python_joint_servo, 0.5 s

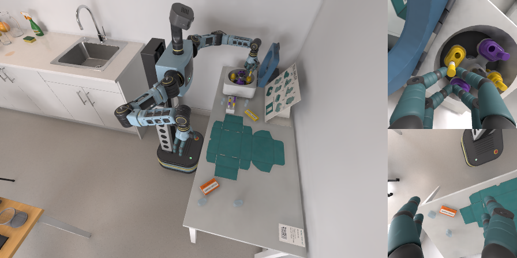R joints 99 128 -81 133 -83 106 115, 218 -471 272, 0 0 -100, 34 94 0, 112, tips 19 -66 131, 19 66 131, -19 66 131, -19 -66 131. L joints 62 63 -59 83 -104 94 -131, 511 415 168, 2 2 -100, -83 -55 -2, 10, tips 19 11 131, 19 -15 131, -19 -5 130, -19 6 130. Torso joints 716. Base. Camera 403 -987 1094, -16 59 -79, 97 25 -1
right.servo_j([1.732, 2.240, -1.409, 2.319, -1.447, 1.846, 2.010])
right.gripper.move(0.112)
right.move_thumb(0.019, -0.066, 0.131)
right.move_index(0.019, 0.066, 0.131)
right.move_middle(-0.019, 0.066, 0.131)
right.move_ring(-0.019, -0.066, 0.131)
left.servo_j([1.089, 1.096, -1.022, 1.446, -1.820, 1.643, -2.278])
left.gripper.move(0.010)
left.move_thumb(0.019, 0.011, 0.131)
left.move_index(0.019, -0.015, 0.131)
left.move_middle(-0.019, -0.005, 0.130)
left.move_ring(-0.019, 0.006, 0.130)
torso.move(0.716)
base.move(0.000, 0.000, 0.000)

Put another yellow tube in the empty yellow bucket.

left.servo_j([1.034, 1.087, -1.042, 1.427, -1.838, 1.565, -2.283])
left.gripper.move(0.000)
left.move_thumb(0.019, 0.001, 0.126)
left.move_index(0.019, 0.003, 0.123)
left.move_middle(-0.019, 0.010, 0.123)
left.move_ring(-0.019, -0.008, 0.123)
